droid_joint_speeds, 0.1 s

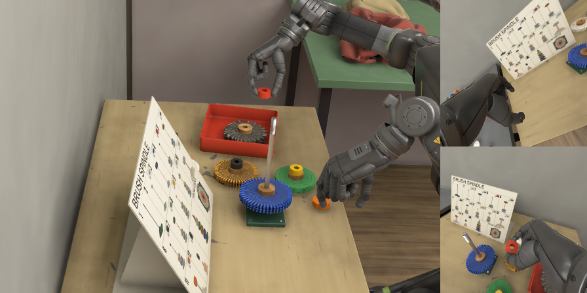R joints 103 44 -67 117 -106 76 -96, 500 -59 256, 0 50 -87, 100 0 0, 15, tips 15 26 124, 16 67 125, 7 45 63, -10 42 56, -22 42 51. L joints 68 87 -23 127 87 -90 38, 395 365 242, 0 0 -100, -100 0 0, 36, tips 15 -12 124, 15 -81 125, 6 -44 74, -10 -40 66, -22 -39 59. Torso joints 174. Base. Camera 724 1479 1027, -7 -85 -51, -100 5 6

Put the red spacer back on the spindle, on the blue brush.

[0.29, -0.62, -0.18, -0.26, -0.08, 0.13, 0.40, 1.00, 0.000, 0.000, 0.000, 0.000, 0.000, 0.000, 0.000, 0.000, 0.000, 0.000, 0.000, 0.000, 0.000, 0.000, 0.000, -0.04, 0.03, -0.02, 0.02, -0.01, 0.05, 0.01, 0.63, 0.000, 0.000, 0.000, 0.000, 0.000, 0.000, 0.000, 0.000, 0.000, 0.000, 0.000, 0.000, 0.000, 0.000, 0.000, 0.009, 0.000, 0.000, 0.00]
